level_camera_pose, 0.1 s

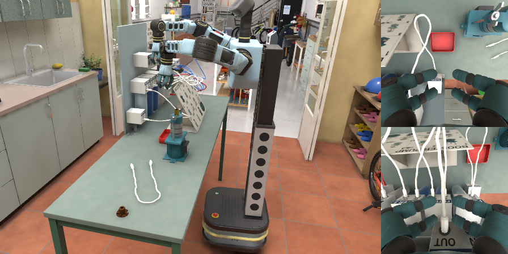R -178 349 1708, 1 100 0, -23 0 -97, 23, tips 19 -20 109, 19 19 109, -19 20 109, -19 -19 109. L -123 425 1471, -8 100 2, -22 0 -98, 22, tips 18 19 109, 19 -19 109, -19 -19 109, -19 20 109. Base. Camera 722, 1 40 92, 100 -3 0
R455587677501600500477500403023t500500500i500500500m500500500r500500500 L469606618492600502478500402022t500500500i500500500m500500500r500500500 B500500500

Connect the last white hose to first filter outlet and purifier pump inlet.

R459584676501600500477500403024t500501500i500501501r500499500 L470606618492600502478500402022t500501501i500499500r500501500
